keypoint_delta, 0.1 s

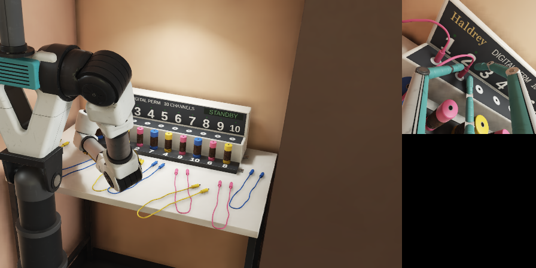R -286 744 1734, 27 25 93, 96 -13 -24, 24, tips 0 -19 200, 17 10 200, -14 10 199. Base. Camera 864, 3 43 90, 100 -8 0

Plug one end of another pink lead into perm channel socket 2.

R495491473489502503510499498t500499499i501500500m485504501 B500500500
